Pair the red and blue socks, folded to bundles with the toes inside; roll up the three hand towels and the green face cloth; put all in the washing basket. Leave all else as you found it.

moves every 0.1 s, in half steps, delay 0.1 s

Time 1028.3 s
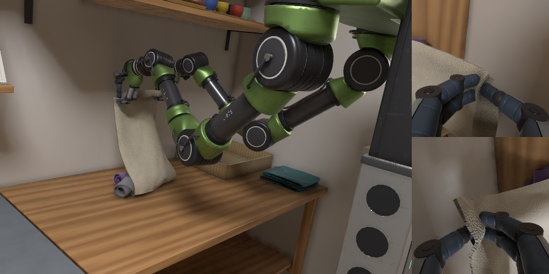C513 R459550614460584536558554440000t500494642i512507644m488507645e555562550 L429552579460584537434446552000t500508642i512491645m488490645e505563491

R518448483510500511500 L516450486510500511500
R523452479508500510500 L519456481508500510500
R527454477509500508500 L523458479508500510500
R530454476509500508500 L524460477508500510500
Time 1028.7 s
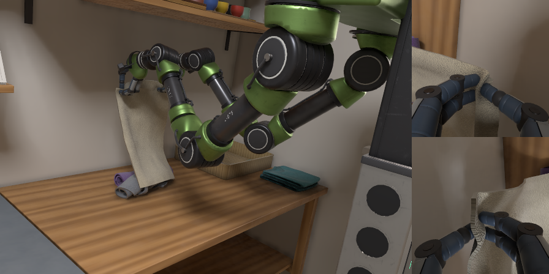C513 R461541612454579541554562443000t500495642i512506644m488506644e556563548 L431543577454579541438438549000t500508642i512491645m488490645e506564490

R531458475507500507500 L527462477509500508500
R533466471506500506500 L530470472507500507500
R535474468506500506500 L535480468
R539482466504500505500 L537488465504500505500
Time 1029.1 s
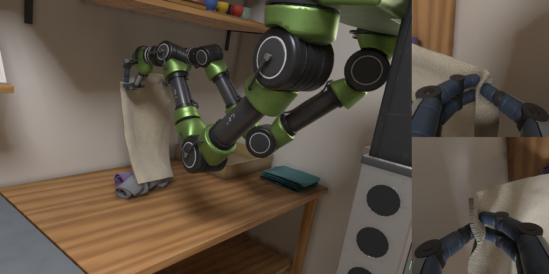C513 R467534607450574545551567447000t500495642i512506644m488506644e558566546 L436536573450574545442433545000t500508642i512491645m488490645e508567489

R541486462504500505500 L540490464504500505500
R541488462504500505500 L541494462504500505500
R541488462504500505500 L543494463504500505500
R543490463 L541496462
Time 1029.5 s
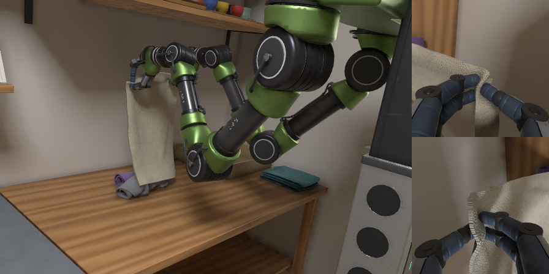C513 R473531601448571547549570448000t500495642i512506644m488506644e561570543 L442535568448572547443430544000t500508642i512491645m488490645e512571485

R543492463502500504500 L541496462502500504500
R541494462503500502500 L541498462
R541498462 L541502462
R540500464 L540506464
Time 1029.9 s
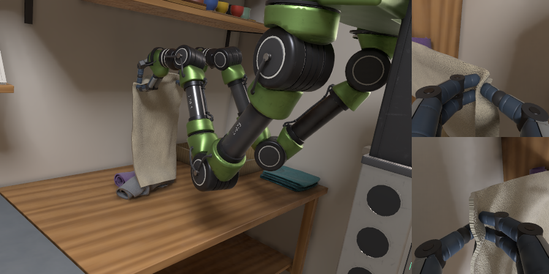C513 R480530594446569548548572450000t500495642i512506644m488506644e565574539 L450535561447570548445428543000t500508642i512491645m488490645e516576481

R540502464 L540508464
R540504464 L540508464
R542504465 L540508464
R542504465 L540508464
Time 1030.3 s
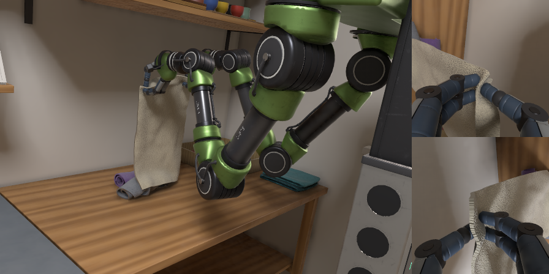C513 R487531588446569548548572450000t500495642i512506644m488506644e569577536 L457536555447570548445428543000t500508642i512491645m488490645e520579477

R538504467 L538508467
R525502476 L525504476
L513502487
R505500496
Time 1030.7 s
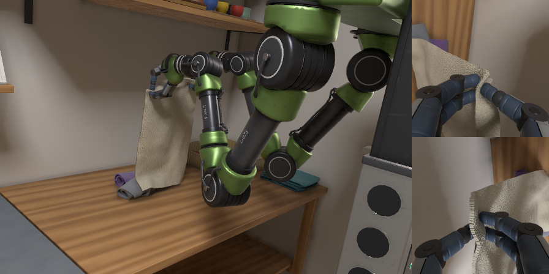C513 R493531583446569548548572450000t500495642i512506644m488506644e572580533 L462537550447570548445428543000t500508642i512491645m488490645e524582473

hold
R503498499
hold
hold
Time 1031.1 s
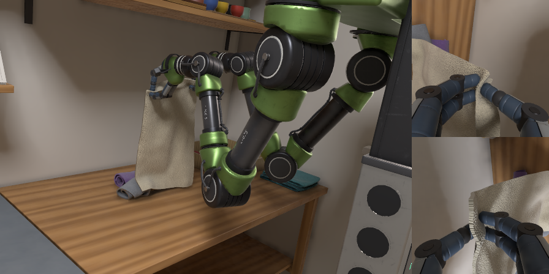C513 R493532583446569548548572450000t500495642i512506644m488506644e572580533 L462538550447570548445428543000t500508642i512491645m488490645e524583472

hold
L504496498
R503498499
hold
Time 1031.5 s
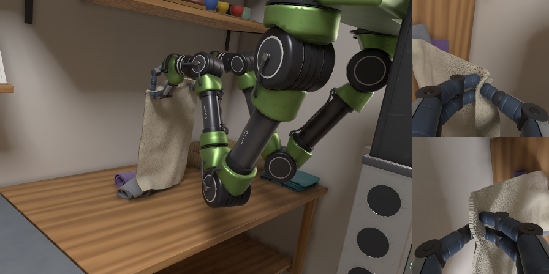C513 R493532583446569548548572450000t500495642i512506644m488506644e572580533 L462537550447570548445428543000t500508642i512491645m488490645e524583472

L502498497
hold
hold
hold
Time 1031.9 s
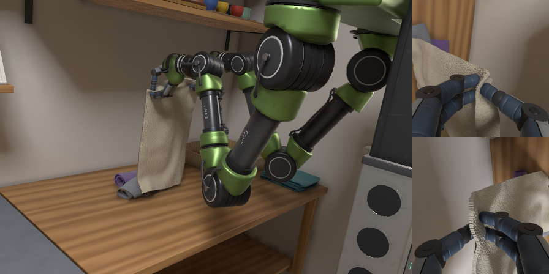C513 R493531583446569548548572450000t500495642i512506644m488506644e572580533 L462537549447570548445428543000t500508642i512491645m488490645e524583472

hold
hold
hold
hold
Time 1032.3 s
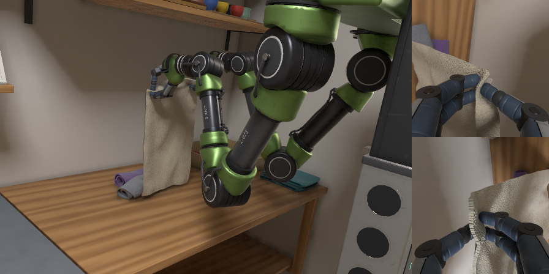C513 R493532583446569548548572450000t500495642i512506644m488506644e572580533 L462537549447570548445428543000t500508642i512491645m488490645e524583472

hold
hold
hold
hold
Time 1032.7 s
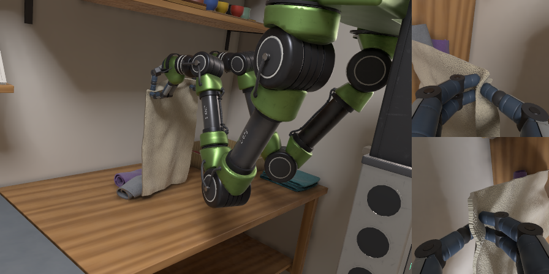C513 R493532583446569548548572450000t500495642i512506644m488506644e572580533 L462537549447570548445428543000t500508642i512491645m488490645e524583472

hold
hold
hold
hold
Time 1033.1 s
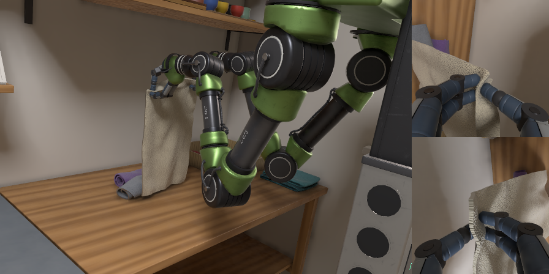C513 R493532583446569548548572450000t500495642i512506644m488506644e572580533 L462537549447570548445428543000t500508642i512491645m488490645e524583472

hold
hold
hold
hold
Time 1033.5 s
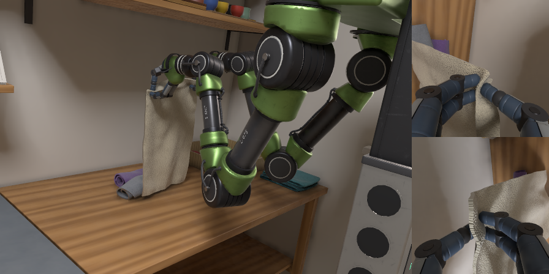C513 R493532583446569548548572450000t500495642i512506644m488506644e572580533 L462537549447570548445428543000t500508642i512491645m488490645e524583472

R507480493501500503500 L507480493503500502500
R512464489 L512464489505500503500
R512466489 L512466489
hold
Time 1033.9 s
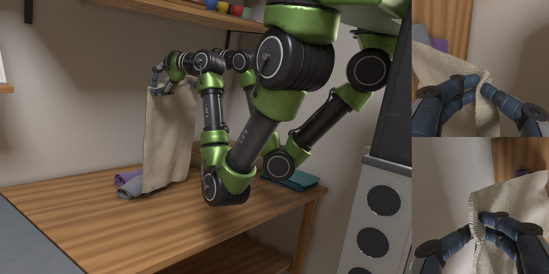C513 R494528582446568548547573450000t500495642i512506644m488506644e571579533 L463534548446568549446427542000t500508642i512491645m488490645e524582473

hold
hold
hold
hold
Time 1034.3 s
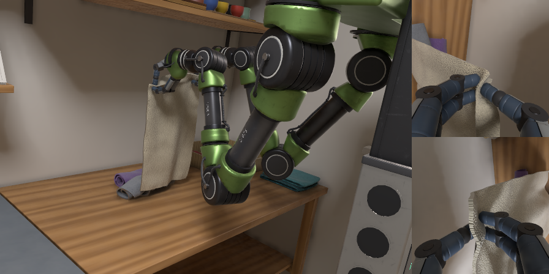C513 R494527582446568548547573450000t500495642i512506644m488506644e570578533 L464533548446568549446427541000t500508642i512491645m488490645e524582474

hold
B500499500
B500490500
R503498499 B499476499
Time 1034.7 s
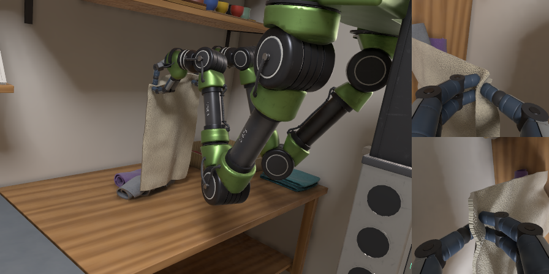C513 R494527582446569549547573450000t500495642i512506644m488506644e570578533 L464533548446568550446427541000t500508642i512491645m488490645e524582474

L508498505499500502500 B499461498
B499451497
B499445497
B499446498
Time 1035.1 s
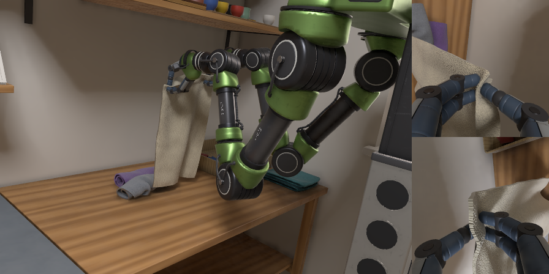C513 R508527596446568549547573450000t500495642i512506644m488506644e581578545 L477533563446568550446427542000t500508642i512491645m488490645e534582486

B499453498
B499464498
B499479499
hold
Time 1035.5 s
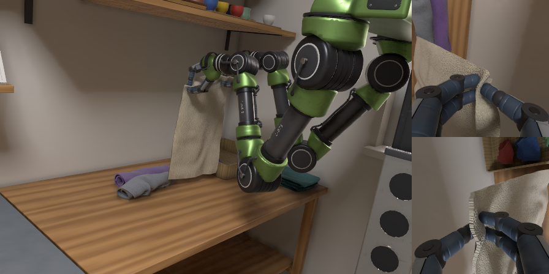C513 R522527611446569549546573449000t500495642i512506644m488506644e595578560 L491533578446568550447427542000t500508642i512491645m488490645e549582501

hold
hold
hold
hold
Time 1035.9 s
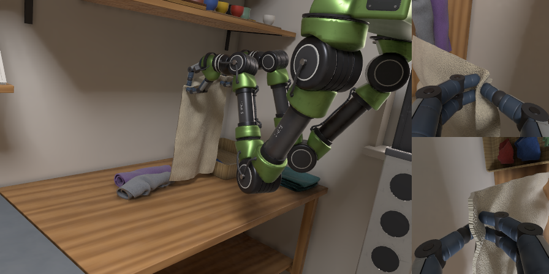C513 R521527610446569549547573450000t500495642i512506644m488506644e596578561 L490533576446568550446427542000t500508642i512491645m488490645e550582502

hold
hold
hold
hold
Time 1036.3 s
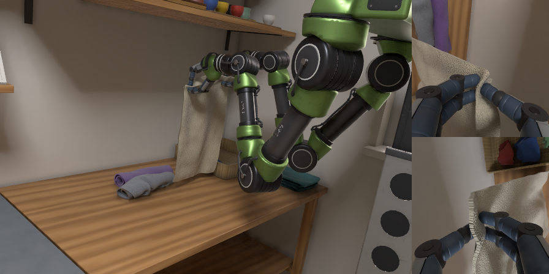C513 R522527611446569549546573449000t500495642i512506644m488506644e596578561 L491533578446568550447427542000t500508642i512491645m488490645e550582502

hold
hold
hold
hold
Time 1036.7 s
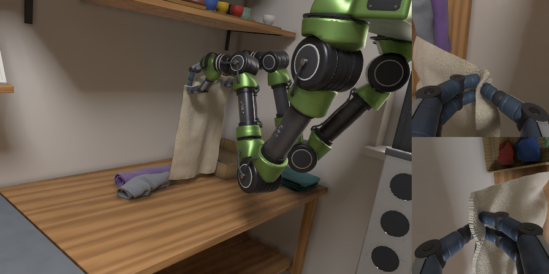C513 R522527611446569549547573450000t500495642i512506644m488506644e596578561 L491533577446568550446427542000t500508642i512491645m488490645e550582502

hold
hold
hold
hold
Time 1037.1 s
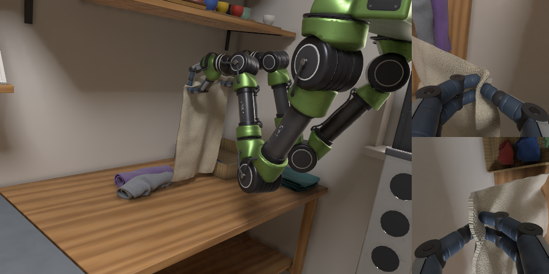C513 R522527611446569549547573450000t500495642i512506644m488506644e596578561 L491533577446568550446427542000t500508642i512491645m488490645e550582502

hold
hold
hold
hold
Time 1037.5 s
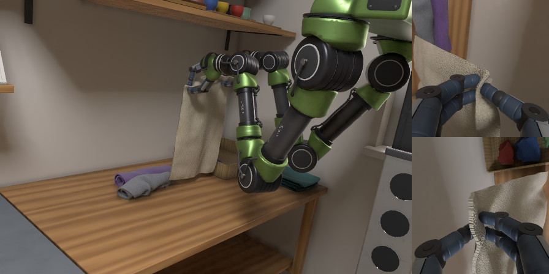C513 R522527611446569549547573450000t500495642i512506644m488506644e596578561 L491533577446568550446427542000t500508642i512491645m488490645e550582502

hold
hold
hold
hold
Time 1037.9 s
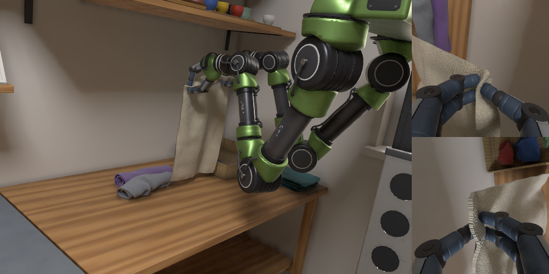C513 R522527611446569549547573450000t500495642i512506644m488506644e596578561 L491533577446568550446427542000t500508642i512491645m488490645e550582502

hold
hold
hold
hold
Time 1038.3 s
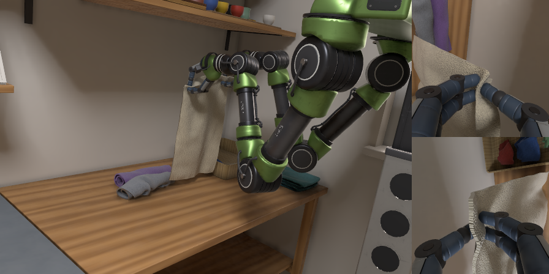C513 R522527611446569549547573450000t500495642i512506644m488506644e596578561 L491533577446568550446427542000t500508642i512491645m488490645e550582502

hold
hold
hold
hold
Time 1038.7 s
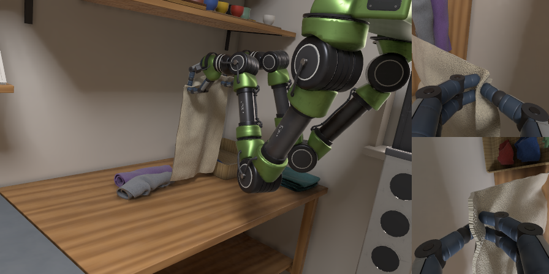C513 R522527611446569549547573450000t500495642i512506644m488506644e596578561 L491533577446568550446427542000t500508642i512491645m488490645e550582502

hold
hold
R487508509498500499500 L487508509498500499500
R471518520499500497500 L472518518497498498500
